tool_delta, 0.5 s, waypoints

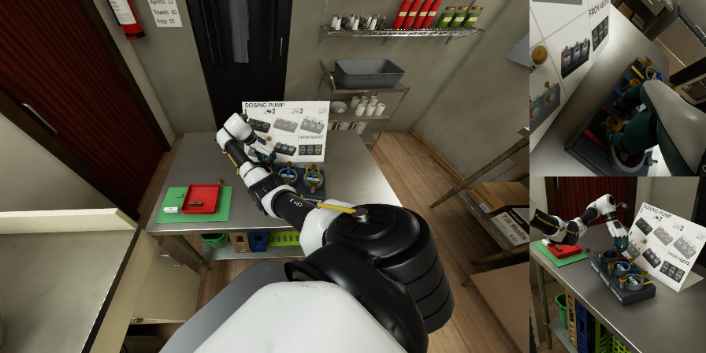R 2 578 582, 0 100 0, 100 0 0, 18, tips 15 30 124, 23 63 125, 6 63 125, -10 41 63, -21 39 57. Base. Head -40 50. Camera 682, 0 77 64, 100 0 0

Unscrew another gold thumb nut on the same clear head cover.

R500502500500499396484t503528489i498487495m500487495r500500495l500501497 B500500500
